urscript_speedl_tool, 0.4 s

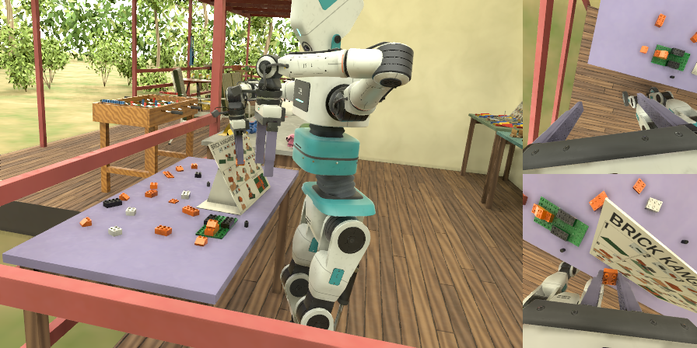R -56 416 1715, 12 99 3, -17 -1 98, 30. L 27 292 1164, 0 100 0, -17 0 99, 128. Base. Camera 618, 2 26 96, 100 -7 0

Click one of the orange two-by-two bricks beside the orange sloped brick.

speedl(in_tool([0.123, -0.234, 0.058, -0.16, 0.00, -1.20]), a=5) # right
rq_move(254) # right
speedl(in_tool([0.000, 0.000, 0.000, 0.00, 0.00, 0.00]), a=5) # left
rq_move(0) # left
set_base([0.000, 0.000, 0.000])
